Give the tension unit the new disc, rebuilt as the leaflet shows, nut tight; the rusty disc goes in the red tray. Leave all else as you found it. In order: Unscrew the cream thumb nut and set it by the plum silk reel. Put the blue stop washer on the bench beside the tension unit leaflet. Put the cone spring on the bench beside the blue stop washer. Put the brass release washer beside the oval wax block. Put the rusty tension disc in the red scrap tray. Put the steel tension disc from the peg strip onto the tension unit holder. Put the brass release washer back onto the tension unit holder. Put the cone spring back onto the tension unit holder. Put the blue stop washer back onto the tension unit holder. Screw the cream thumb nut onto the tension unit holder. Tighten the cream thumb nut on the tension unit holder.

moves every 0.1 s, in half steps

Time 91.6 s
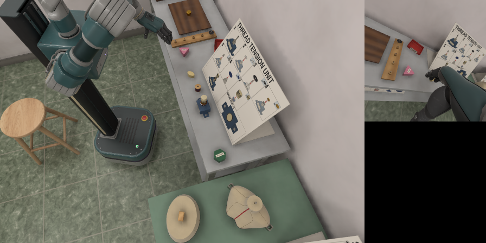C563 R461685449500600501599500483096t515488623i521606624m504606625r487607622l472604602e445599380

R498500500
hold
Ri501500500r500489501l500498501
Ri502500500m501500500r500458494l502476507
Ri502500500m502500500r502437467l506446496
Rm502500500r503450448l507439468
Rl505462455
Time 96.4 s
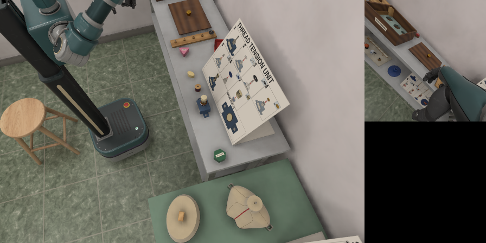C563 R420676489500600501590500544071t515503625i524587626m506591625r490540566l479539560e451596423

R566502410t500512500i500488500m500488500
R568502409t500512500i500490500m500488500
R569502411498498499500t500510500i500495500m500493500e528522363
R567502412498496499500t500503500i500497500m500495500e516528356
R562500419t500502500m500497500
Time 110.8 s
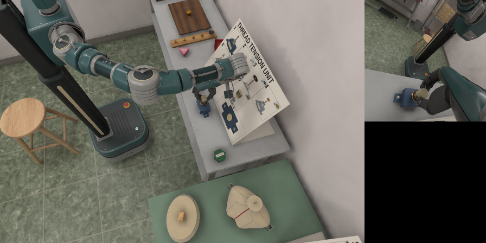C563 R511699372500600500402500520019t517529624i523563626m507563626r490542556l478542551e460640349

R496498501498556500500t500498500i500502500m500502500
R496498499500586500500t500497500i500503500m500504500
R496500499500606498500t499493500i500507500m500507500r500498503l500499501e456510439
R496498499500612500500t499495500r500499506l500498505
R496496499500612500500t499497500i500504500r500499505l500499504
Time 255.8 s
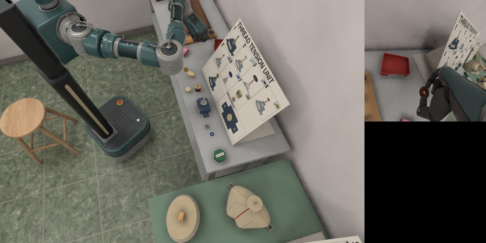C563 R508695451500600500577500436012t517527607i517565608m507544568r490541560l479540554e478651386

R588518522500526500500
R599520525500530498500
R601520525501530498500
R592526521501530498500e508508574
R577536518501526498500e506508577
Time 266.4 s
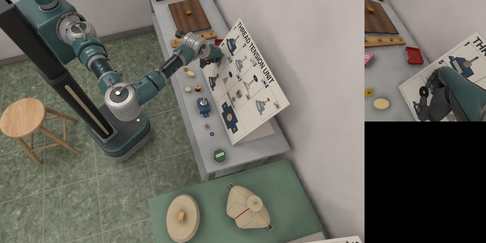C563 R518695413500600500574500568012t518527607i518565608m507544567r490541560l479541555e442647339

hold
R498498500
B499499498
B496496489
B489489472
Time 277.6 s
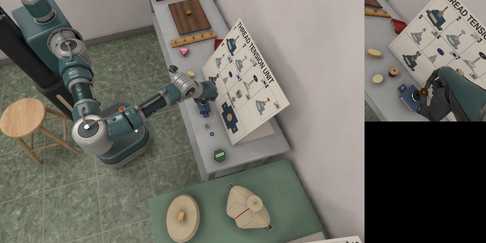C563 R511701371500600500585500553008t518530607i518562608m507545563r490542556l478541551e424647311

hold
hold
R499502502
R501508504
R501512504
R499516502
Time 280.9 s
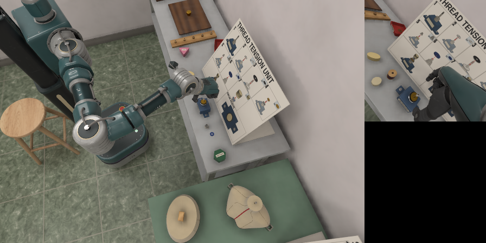C563 R511696371500600500584500554049t518506623i514595625m506544574r490540566l478539559e424647311

Rt497488499i501506499
Rt497496499
hold
R498498499t499503501i500498501
R500498484t500509501i500493501
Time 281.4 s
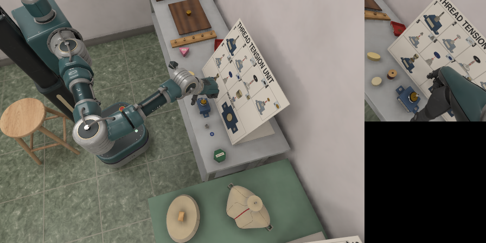C563 R511696371500600500584500554071t515488623i515605624m506544574r490540566l479539560e424647311

R503498462t500511501i500488501
R503498437t500512500i500487500
R504500423t500511500i500488500
R505510419t500512500i500487500
R505522427502502500500t500513500i500487500
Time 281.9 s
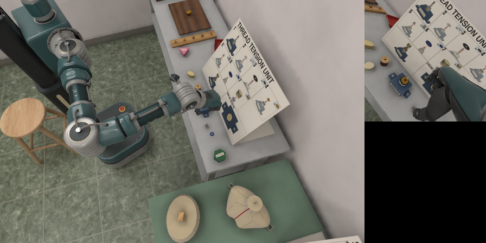C563 R513696357500600500584500554045t515505624i515587625m506544574r490540566l479539560e418647309

R502542450t500512500i500488500e488508495
R500556475t500510500i500495500e498510499
R501552494t500508500i500495500
R498540500t500498500i500498500
R499522502t500503499i500492499m500500499r500500499l500500499
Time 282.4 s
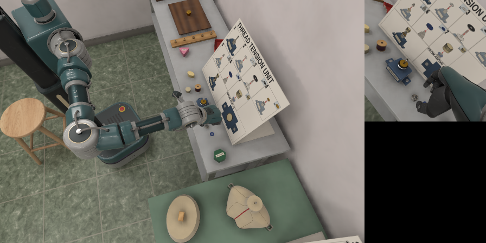C563 R513707348500600501585500553022t515521625i515573625m506544574r490540566l479539560e417648308

Rt500503500i500498500m499500500r500500501l500499500
Rt500505500i500498500r500500499
Rt500501500i500502500m500500501r500500501
R496500501
R496510501498498500500
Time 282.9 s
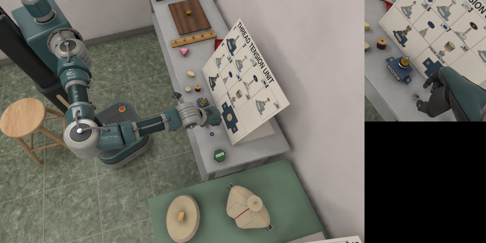C563 R513710348500600501585500553019t515523624i516570625m506544574r490540566l478539560e417648309

R498522499
R498530500
R498530500
R498526500
R498518500
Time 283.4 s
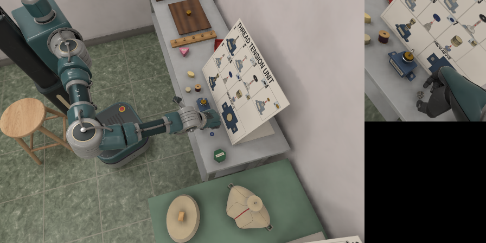C563 R513717348500600500584500554019t515523624i515571625m506544574r490540566l479538560e418648309

hold
hold
Rt500501500
Rt500505499i500496499m500500499r500500499l500501499
Rt500501500i499500500m500499500l500501500
R499500502t500504501i500498501m500499500
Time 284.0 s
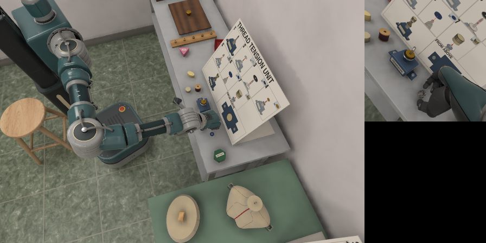C563 R513718348500600500584500554015t515525624i515569624m506544574r490540566l478539559e419648309

R501500504500502498500
Rt500504500i500496500m500501500
R499500502500498500500t500507500i500495500m500501500
Ri500495500
Rt500506500i500495500
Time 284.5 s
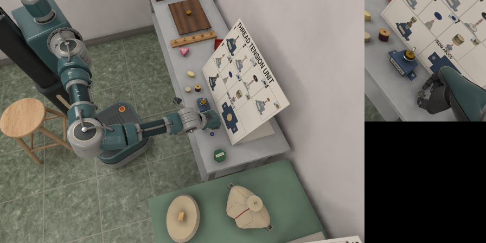C563 R513718348500600500584500554009t515530625i515565626m506544574r490540566l478539560e419648309

Rt500507499i500494500
Rt500507499i500495500
Rt500503500i500498500
Rt500505498i501495498m500500499l501500499
Rt501510497i502491497m500500497r500500497l501500497
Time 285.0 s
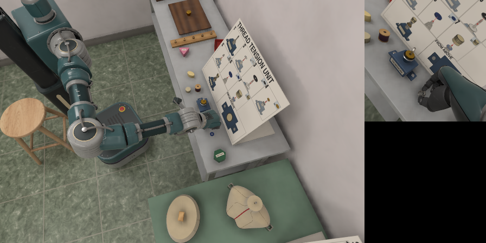C563 R513718348500600500584500554004t515533625i515561626m506544574r490540566l478539559e419648309

hold
Rt501510497i501491497m500500497r500500497l501500497
Rm500500497r500500497l501500498
Rm500500497l500500498
R499498502m500500497r500500497l500500498
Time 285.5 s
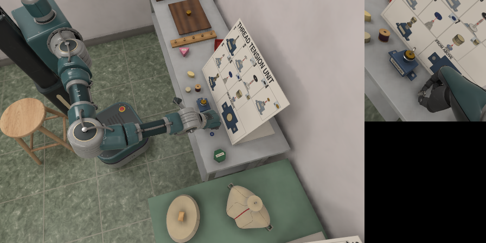C563 R513718348500600500584500554003t515534625i516560625m507544569r490540561l479540555e419648309

R498490500
R498476500m500500497r500501497l500501498
R499458502
R499442504m500500497l500501498
R498426507
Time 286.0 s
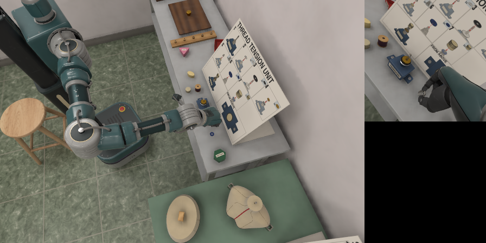C563 R513712348500600500584500554003t515534624i516560625m507544566r490540558l478541553e417647309

R496420516m500501498r500501499l500501499e495504497
R493434545
R491456574
R489482591m500500499r499501499
R489496591
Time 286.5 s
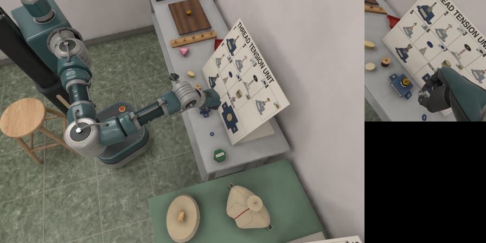C563 R512696359500600500584500554003t515534624i516560625m507545563r490541557l478542551e420647309

R491500572
R491500547
R496498524
hold
hold
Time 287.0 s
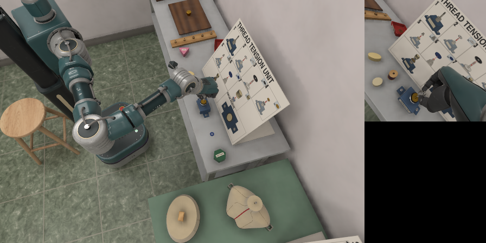C563 R511696372500600500584500554003t515534624i516560625m507545563r490542556l478542551e424647311

R496500501
hold
R496502499
R493506498
R493514498
R496522499
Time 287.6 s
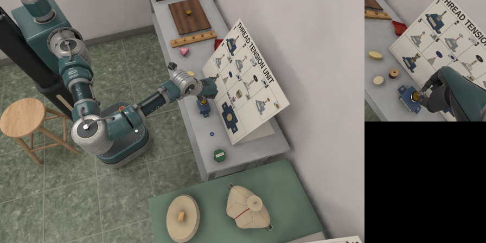C563 R510697372500600500584500554003t515534624i516560625m507545563r490542556l478542551e423647311

R498524500
R498520500
R498516500
R496514501
R496510501
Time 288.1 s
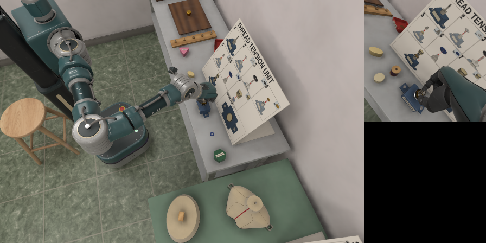C563 R511703372500600500584500554003t515534624i516560625m507545563r490542556l478542551e424646311

hold
hold
R498500500500502500500t501506498i501493498r500501500
Rt500502499i500498499
Rt500499500i500501500r500499500
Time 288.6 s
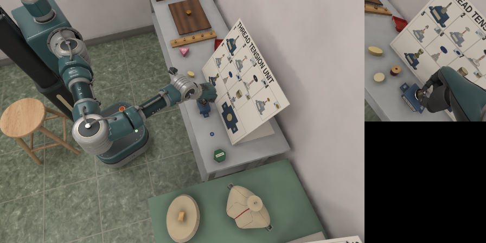C563 R511704372500600500585500553004t515534624i515561625m507545563r490543556l478542551e424646311

R496496501t500499500i500501500r500499500
R498480500t500498500i500502500
R498464500t500497500i500502500e498506499
R498458500t500494500i500505500m500500502r500500501l500499501e498508499
R499462502t500492500i500507500r500499502l500498504
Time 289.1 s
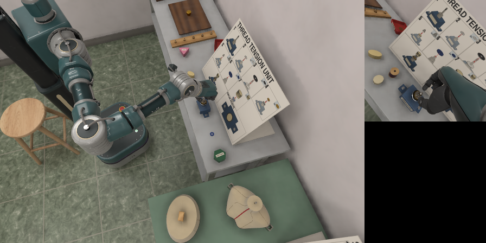C563 R510698371500600500585500553010t515530624i515565626m507545563r490541557l478541552e423647311

R499476502t500493500m500499507r500499506l500499503
Rm500500506r500499504l501498503
Rm499500506r500500503l501499504
Rm499499505r500500502l501499504
Rm500500502r500500502l500500501
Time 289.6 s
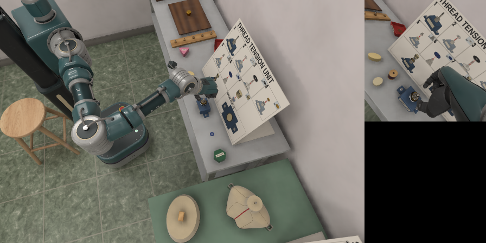C563 R510695372500600500585500553019t515523624i515570625m506544572r490540562l479539558e423647311

Rt500496501i499505501m500499501r500500502
Rt500486502i499517502m500500501r500500502
Rt500474501i499527500r500500502l501500500
Rt500471498i500528497m500500501r500500502l501500502
Rt500479496i501518496m500500501
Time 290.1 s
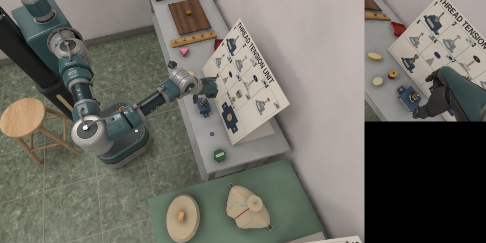C563 R510695372500600500585500553050t515503626i514593627m506544573r490540565l479539557e423647311

hold
hold
Rt500498500
Rt500503501i500495501
R501498487t501513502i500487502
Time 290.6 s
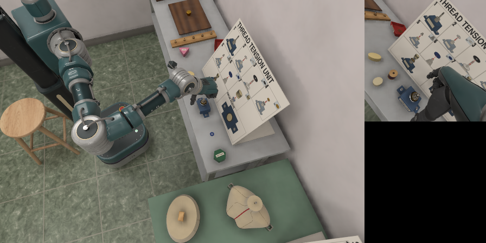C563 R511696371500600500585500553068t515490623i515602624m506543574r490540566l479539559e423647311

R506498468t501516500i500483497
R513498443t500513496i500486493
R517498426t500510490i500488486
R518498415t501512484i501489486
R520498413t501510487i501489491
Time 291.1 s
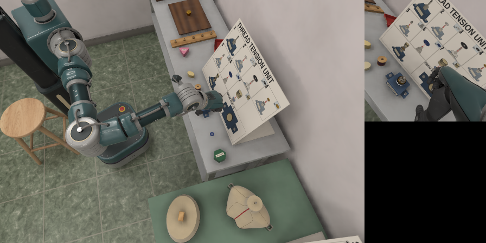C563 R515695354500600500585500553032t517513612i516577609m506543574r490540566l479539559e420647309

R521506417500498498500t500512491i501490496e495508497
R520516423t499503498i500500499e500512498
R515534443t500500499i500499500
R506552468t500503500i500498500
R501556487
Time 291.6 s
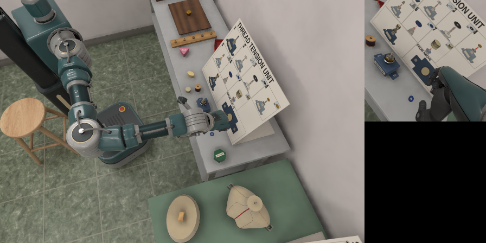C563 R519702339500600500584499554023t516519607i517572608m506543574r490540566l479539559e419648309

R499548496
R498530500t501502500
Rt501502499i501497499m500500499r500500499
Rt501501500i500499500m500500501r500500499
Ri500501500m500500501r499500500
Ri500501500r500500501
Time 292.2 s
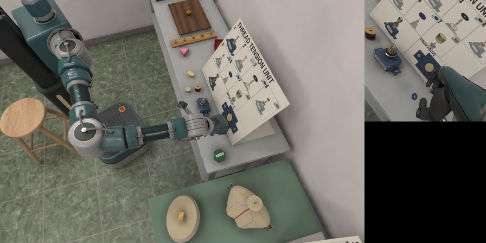C563 R519709338501600500584499554017t517524606i517568607m506543574r490540566l479539559e420649309

R499512502
R497530503499502502500m500500499
R497546503
R499550502
R498544500
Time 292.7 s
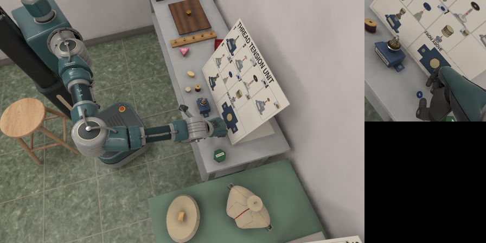C563 R519717339499600499585501553017t517524607i517569607m506543574r490540566l479539559e422649310

R496532501
R496518501
hold
hold
R499500502500502500500t500501500
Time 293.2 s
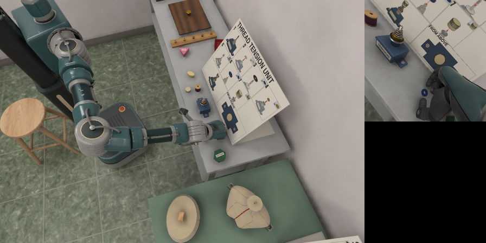C563 R519722338500600500585501553017t517524607i517569607m506543574r490540566l479539559e423649311

R500502502t500505500i500496501
hold
R498502500500498500500i500496501
Rt500502500i500495501
R496502501t500502500
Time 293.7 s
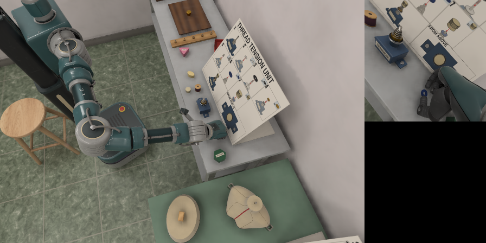C563 R519722339500600500585500553009t517529607i518563608m506543574r490540566l479539559e423649311

Rt500502500i500495500
Rt500503500i500495500
Rt500503500
Rt500503500i500496501
Rt500500499i500499499r500500499
Rt501502498i501497498m500500498r500500498l500500499
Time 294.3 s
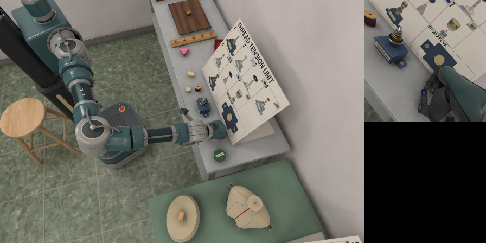C563 R519722339500600500585500553004t517532607i518559608m506543574r490540566l479539559e423649311

Rt501505497i501495497m500500497r500500497l501500497
R496500501m500500497r500500497
R496490501t500506497i501493497m500500497r500500497l501501497
R496478501m500500497r500500497
R496458501t500505497m500500497r500500497l500500498
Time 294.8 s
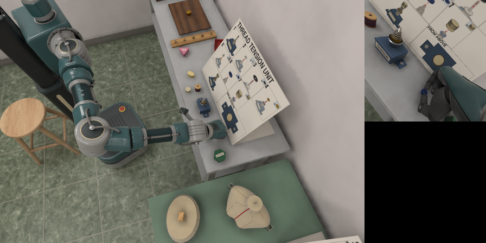C563 R519721338500600500585501553004t518532606i518560608m506543569r490540562l479540555e422649310

R497442503m500500497r500500497l500500498
R497428505e488502495
R497420511m500500497r500501497l500501498e491504496
R491430537
R484448568
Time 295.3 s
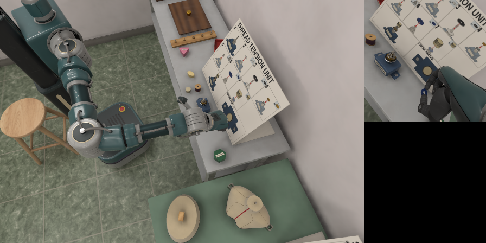C563 R518703342500600500585500553004t518532606i518560608m506543565r490541558l479540552e419648309

R479474590m500501498r499501499l500501499
R477492598
R475500599
R477500590502500500500m500501499r500501499l500501499
R482500568
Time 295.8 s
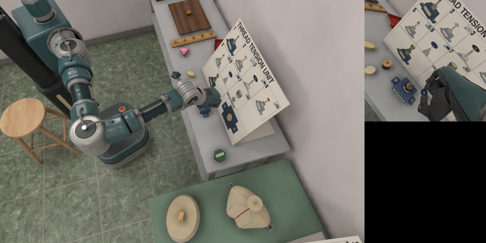C563 R513700365500600500585500553005t518532606i518560608m506545563r490542557l478542551e422646311

R487500547
R492498525
hold
hold
R498500500
hold
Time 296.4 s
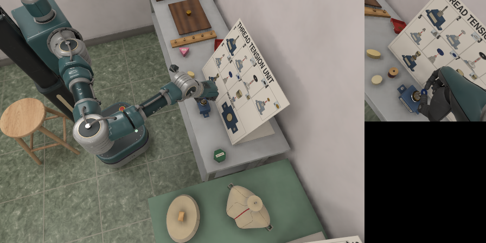C563 R512700371500600500585500553005t518532606i518560608m506545562r490542556l478542551e424646311

hold
R496502501
R496506499
R496510499e497508497
R498512500
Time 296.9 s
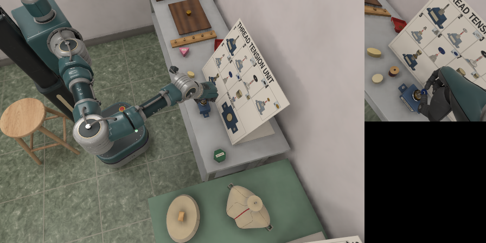C563 R511702371500600500585500553005t518532606i518560608m506545562r490542556l478542551e424647311

R498514500
R498514500
hold
hold
hold
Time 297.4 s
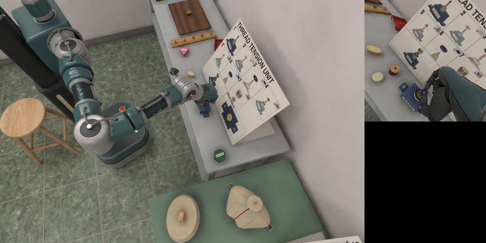C563 R511705371500600500585500553005t518532606i518560608m506545562r490542556l478542551e424647311

Rt500502499i501496498
Rt500499500i500499500
Ri500501500
R496496501t500498500i500502500
R496480501t500497500i499504500m500500501
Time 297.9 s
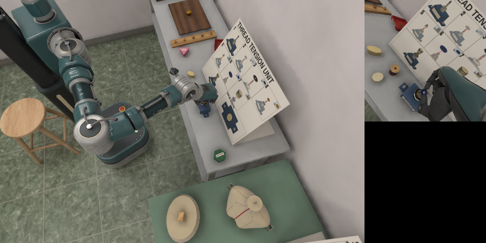C563 R511704371500600500585500553007t518531606i518561608m506545562r490542556l478542551e424647311

R498462500t500493501i499509500m500499505r500498503l500499501
R498456500t499494500m500499506r500498506l501498505
R499460502m500500506r500499505l501497505
R499476502m500500506r500500503l501498505
R498490500m500499505r500500502l500499504
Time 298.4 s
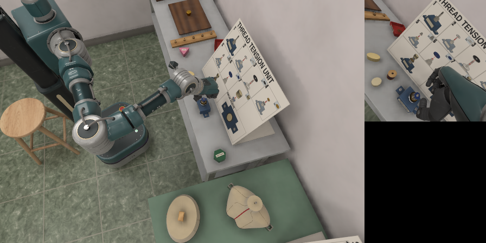C563 R511696371500600500585500553018t517524607i517569608m506544571r490540562l479539557e424647311

Rm500499504r500500502l500500503
Rr500500502
Rr500500502
Rt501498504i499504506m500500505
Rt501489513i500515515m499505523
Rt500476517i501528516m498529544
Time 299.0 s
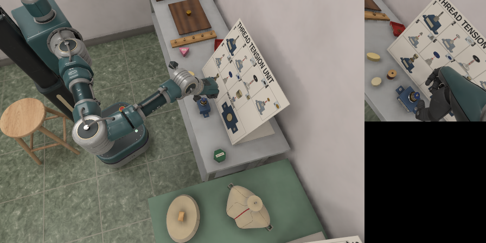C563 R511695371500600500585500553030t518517616i516581620m506545590r490540565l478539559e424647311

Rt499469511i506528509m499554543r500500501
Rt499477504i506518501m500551525l501500501
Rt498488500i505507499m502536506
Rt498495499
Rm501507500
